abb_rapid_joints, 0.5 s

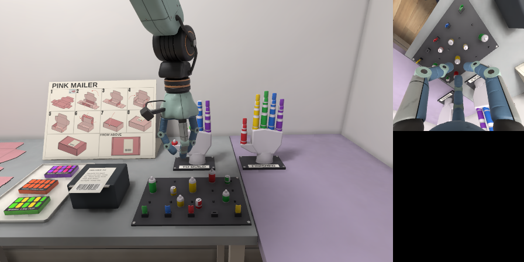R joints -5 19 113 -2 40 -39, 423 36 144, 0 -1 -100, 70 71 -1, 23, tips 0 -20 146, 17 10 147, -17 9 146. Torso joints 258. Base. Camera -16 -276 400, 80 48 -36, 51 -86 -3
MoveAbsJ [-5.0,18.6,113.0,-2.0,40.0,-38.7], vmax, fine, tool0;
g_MoveTo 23.1;
Set_thumb [0.0,-19.6,146.4];
Set_index [17.4,9.9,147.0];
Set_middle [-16.6,9.4,146.2];
Set_torso [258.2];
Set_base [0.0,0.0,0.0];

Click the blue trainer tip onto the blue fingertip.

MoveAbsJ [-3.8,19.5,128.8,-1.4,22.6,-78.3], vmax, fine, tool0;
Set_thumb [0.0,-19.7,146.4];
Set_index [17.3,9.9,147.0];
Set_middle [-16.9,9.6,146.3];
Set_base [-0.2,0.0,0.0];
